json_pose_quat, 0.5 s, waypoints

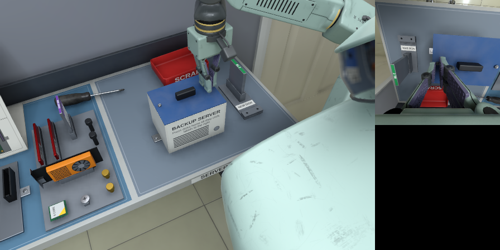R 582 -8 132, 0 0 -100, -6 100 0, 8. Camera 104 249 611, 60 -24 -77, -42 -91 -4
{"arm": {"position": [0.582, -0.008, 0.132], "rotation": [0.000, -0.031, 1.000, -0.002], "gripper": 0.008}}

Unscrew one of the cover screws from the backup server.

{"arm": {"position": [0.577, -0.003, 0.133], "rotation": [-0.002, -0.604, 0.797, -0.002], "gripper": 0.000}}
